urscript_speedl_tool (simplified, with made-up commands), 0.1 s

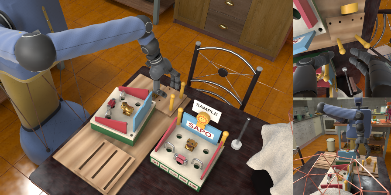R 141 966 936, 39 92 -6, 68 -24 69, 46, tips 0 -35 176, 15 34 178, -15 34 178. Base. Camera 1139, 3 74 67, 100 -3 0

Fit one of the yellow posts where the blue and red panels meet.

speedl(in_tool([-0.008, 0.011, 0.017, 0.00, 0.00, 0.00]), a=5)
rq_move(178)
set_thumb([0.000, 0.000, 0.000])
set_index([0.000, 0.000, 0.000])
set_middle([0.000, 0.000, 0.000])
set_base([0.000, 0.000, 0.00])
